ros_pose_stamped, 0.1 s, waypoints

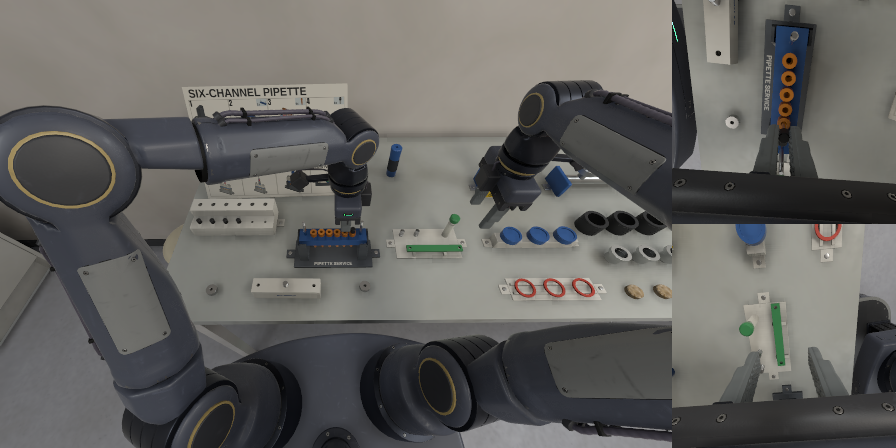R 341 -332 977, 1 0 -100, -100 9 -1, 50. L 375 -61 923, 0 0 -100, 100 -9 0, 10. Base. Head -6 55. Camera 43 -8 1406, 56 -5 -82, -10 -100 0
right_pose: {position: {x: 0.3406, y: -0.3322, z: 0.9767}, orientation: {x: -0.675, y: 0.738, z: -0.001, w: 0.003}}
right_gripper: {position: 0.0499}
left_pose: {position: {x: 0.3751, y: -0.0615, z: 0.9232}, orientation: {x: -0.738, y: -0.675, z: 0.000, w: 0.001}}
left_gripper: {position: 0.0104}
base: {forward: 0.0000, left: 0.0000, turn_left: 0.000}
head: {pan: -0.098, tilt: 0.966}

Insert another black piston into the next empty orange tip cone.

right_pose: {position: {x: 0.3413, y: -0.3319, z: 0.9766}, orientation: {x: -0.675, y: 0.738, z: -0.001, w: 0.003}}
left_pose: {position: {x: 0.3751, y: -0.0615, z: 0.9222}, orientation: {x: -0.738, y: -0.675, z: 0.001, w: 0.000}}
left_gripper: {position: 0.0004}
base: {forward: -0.0005, left: -0.0002, turn_left: 0.000}
head: {pan: -0.097, tilt: 0.966}
